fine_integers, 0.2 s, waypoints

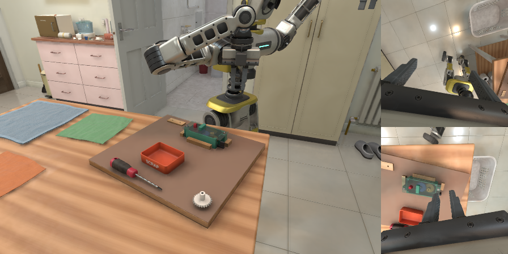R 261 -347 1149, 0 1 -100, 75 66 1, 21. L 386 265 1375, 0 0 -100, 0 -100 0, 110. Base. Camera 733 -957 1400, -67 57 -47, 65 76 0
26055,-34736,114919,-12871,-28610,-201,2117,38602,26524,137538,-31413,-9,5,11000,0,0,0

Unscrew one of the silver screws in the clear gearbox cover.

26337,-34799,114104,-14098,-27955,-376,2117,38603,26528,137537,-31414,-10,4,11000,-8,4,1
